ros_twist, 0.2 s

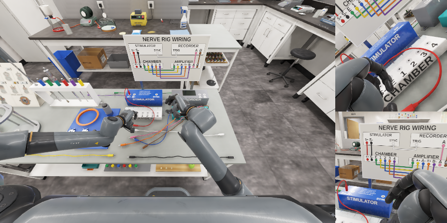R 504 -3 218, 28 61 -75, 96 -9 28, 27, tips 17 25 123, 25 69 125, 6 69 125, -13 40 67. L 528 216 49, 19 -2 -98, -97 15 -19, 9, tips 18 -28 107, 25 -62 108, 6 -44 75, -13 -40 66. Base. Head 0 52. Camera 125 1 662, 62 0 -79, 0 -100 0

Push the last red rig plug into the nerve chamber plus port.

right_twist: {linear: {x: -0.048, y: 0.140, z: -0.017}, angular: {x: 0.00, y: 0.00, z: 0.00}}
right_gripper: {position: 0.028}
right_thumb: {thumb_x: 0.000, thumb_y: 0.000, thumb_z: 0.000}
right_index: {index_x: 0.000, index_y: 0.000, index_z: 0.000}
right_middle: {middle_x: 0.000, middle_y: 0.000, middle_z: 0.000}
right_ring: {ring_x: 0.000, ring_y: 0.000, ring_z: 0.000}
left_twist: {linear: {x: -0.001, y: 0.005, z: -0.087}, angular: {x: 0.00, y: 0.00, z: 0.00}}
left_gripper: {position: 0.008}
left_thumb: {thumb_x: -0.003, thumb_y: -0.005, thumb_z: 0.001}
left_index: {index_x: -0.001, index_y: -0.009, index_z: 0.005}
left_middle: {middle_x: 0.000, middle_y: 0.000, middle_z: 0.000}
left_ring: {ring_x: 0.000, ring_y: 0.000, ring_z: 0.000}
cmd_vel: {linear: {x: 0.000, y: 0.000}, angular: {z: 0.00}}
head: {pan: 0.00, tilt: 0.00}
